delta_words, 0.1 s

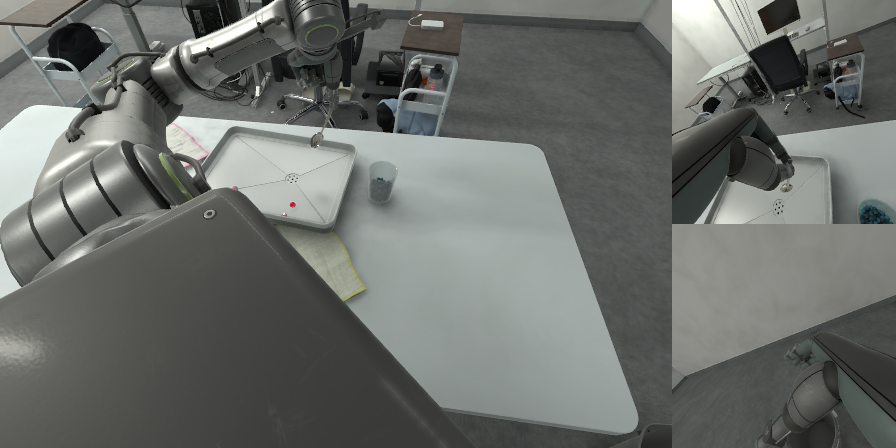R 775 569 -147, 24 46 85, 95 4 -29, 114, tips 18 -13 147, 25 124 148, 5 125 149, -15 125 145, -33 123 122. L -10 413 652, 16 99 2, 29 -3 -96, 0, tips 18 -48 148, 20 -63 149, 8 -54 75, -12 -51 67, -26 -49 61. Camera 1376, 0 79 61, 100 0 0

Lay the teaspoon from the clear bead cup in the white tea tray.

R tipaway 0 L left 38 down 13 away 14 tipaway 2 cw 7 tipleft 11t501491497i502509497m500501500r500500500l501501501
